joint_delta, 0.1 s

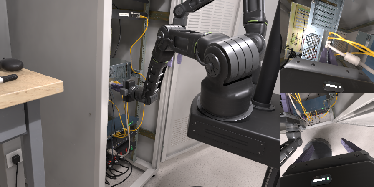R joints 4 6 -4 116 -23 57 5, 428 -300 888, 0 0 -100, 0 -100 0, 110. L joints -35 91 -14 78 27 -67 79, 697 -126 729, 98 -17 -7, -7 -2 -100, 7. Torso joints 476. Camera -50 819 1111, 49 -81 -33, -84 -54 8

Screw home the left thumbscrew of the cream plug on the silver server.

R501502499501500497500500 L432516423503560536273493 T502
